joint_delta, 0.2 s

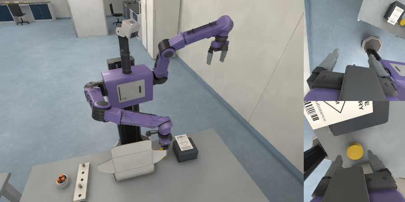R joints 100 2 73 71 -47 -93 16, 518 59 61, 0 0 -100, 98 -22 0, 79. L joints 153 -11 -80 74 84 -140 -14, 333 500 472, 0 0 -100, 0 -100 0, 94. Torso joints 676. Base. Camera 1037 -238 867, -73 32 -60, 40 92 0

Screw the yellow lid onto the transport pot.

R476490485484477527484500 L499501500499500500500500
